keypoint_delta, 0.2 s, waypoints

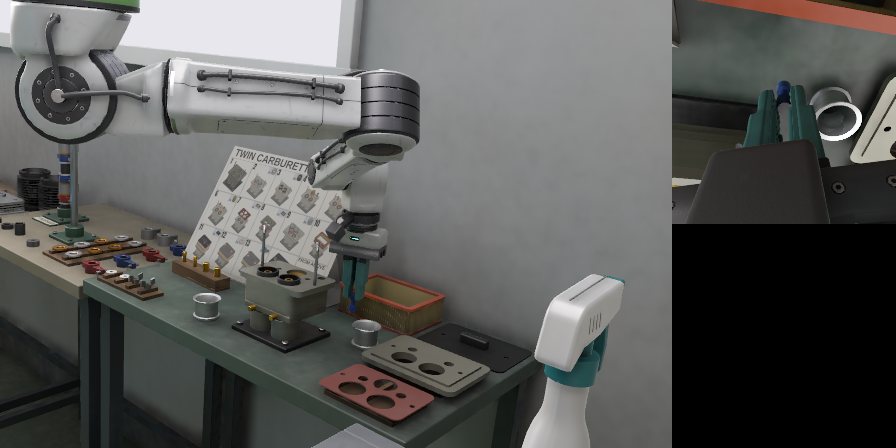R 70 426 1209, 1 100 0, 93 0 -36, 12. Base. Camera 1306, 2 24 97, 100 -8 0

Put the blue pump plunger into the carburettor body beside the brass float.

R460420488503500498494500502 B500500500
